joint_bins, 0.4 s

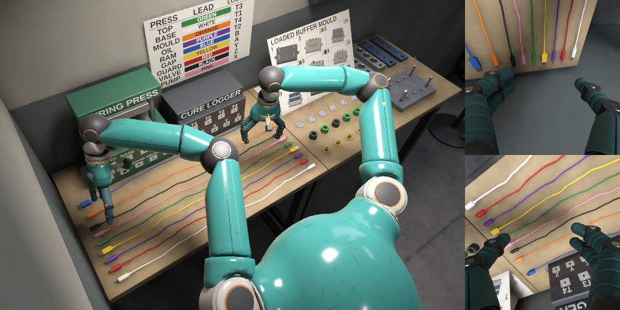R joints 132 70 -78 106 110 -95 2, 489 -159 156, 1 1 -100, 44 90 1, 86, tips 0 -55 146, 12 47 147, -12 47 147. L joints 144 -2 107 86 55 93 122, 510 358 161, -24 24 -94, -97 3 25, 86, tips 0 56 146, 12 -48 147, -12 -48 147. Torso joints 343. Base. Camera -78 385 1025, 50 -38 -78, -56 -83 5

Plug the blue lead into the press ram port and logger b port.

121 138 115 108 118 134 153 114 128 136 128 128 117 128 128 117 128 120 141 139 119 163 113 141 113 128 119 128 128 139 128 128 139 128 127 128 128 128
